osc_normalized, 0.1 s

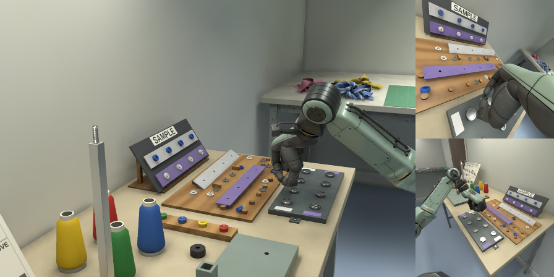R 580 37 850, 1 1 -100, 59 -80 0, 5, tips 23 37 129, 24 69 131, 8 53 81, -14 50 71. Camera 345 1061 1272, 38 -88 -28, -92 -39 -1

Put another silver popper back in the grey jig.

[-0.112, -0.056, 0.001, -0.005, 0.001, 0.017, 1.00, 0.000, 0.000, 0.000, 0.000, 0.000, 0.000, 0.000, 0.000, 0.000, 0.000, 0.000, 0.000]
